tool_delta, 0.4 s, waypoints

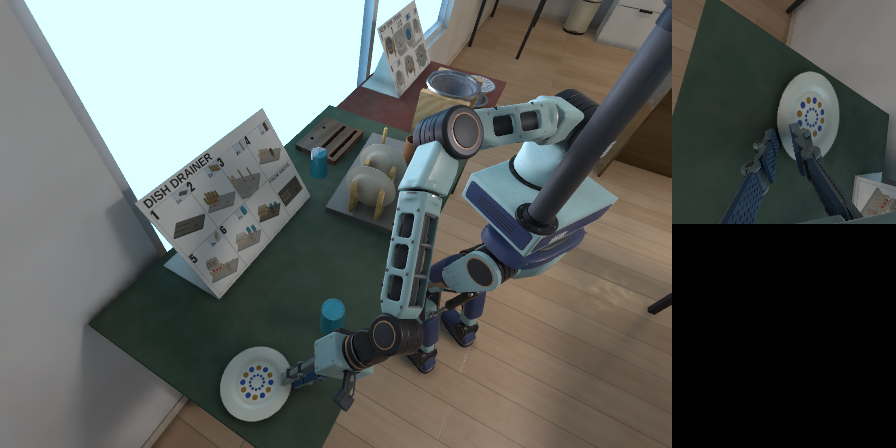R -52 768 216, -63 78 -3, -77 -63 -5, 20. Base. Camera 796, 3 77 64, 100 -4 0

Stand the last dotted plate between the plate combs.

R499508507500500500500
